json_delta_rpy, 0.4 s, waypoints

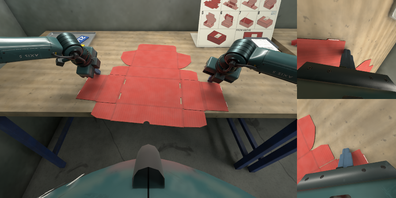R 572 -268 796, 50 -5 -87, -39 -91 -17, 0. L 626 231 795, 52 -5 -85, 85 -8 52, 0. Base. Head 0 48. Camera 108 0 1185, 67 0 -74, 0 -100 0

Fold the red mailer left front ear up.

{"right": {"position": {"x": -49.1, "y": 5.9, "z": -4.0}, "rotation": {"roll": 0.0, "pitch": 0.7, "yaw": 3.9}}, "left": {"position": {"x": -83.0, "y": 8.3, "z": -7.9}, "rotation": {"roll": -0.1, "pitch": 1.1, "yaw": 4.0}}, "base": {"forward": -0.1, "left": -0.1, "turn_left": 0.0}, "head": {"pan": 0.1, "tilt": -0.1}}
